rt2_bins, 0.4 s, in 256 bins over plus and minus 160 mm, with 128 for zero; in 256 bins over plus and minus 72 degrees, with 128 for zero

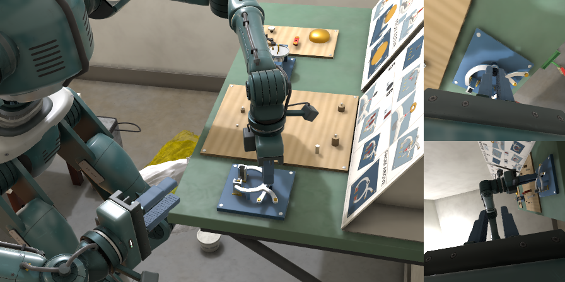R 487 -231 993, 22 97 1, 0 1 -100, 25. L 541 27 828, 0 -1 -100, 50 -87 1, 9. Base. Camera 892 -768 1641, -39 66 -64, 89 45 -8

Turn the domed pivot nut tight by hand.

0 128 128 128 128 128 128 196 128 128 128 129 127 59 240 128 128 128
